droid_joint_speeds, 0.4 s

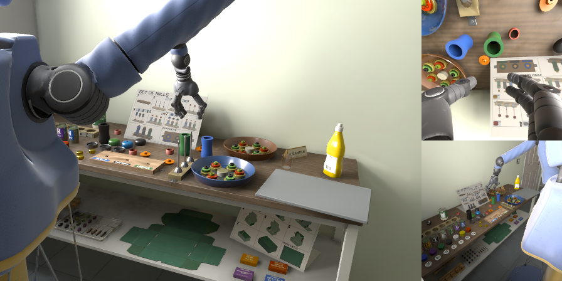R joints -31 135 24 121 -53 3 80, 731 -428 180, 34 -12 -93, 33 95 -1, 63, tips 0 -44 176, 15 42 178, -15 42 178. Torso joints 549. Base. Camera -792 -680 577, 94 10 -32, 12 -99 5

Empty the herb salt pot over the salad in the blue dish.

[-0.32, 0.08, 0.51, -0.06, -0.26, 0.03, 0.20, 0.59, 0.000, 0.000, 0.000, 0.000, 0.000, 0.000, 0.000, 0.000, 0.000, -0.001, 0.000, 0.000, 0.000]
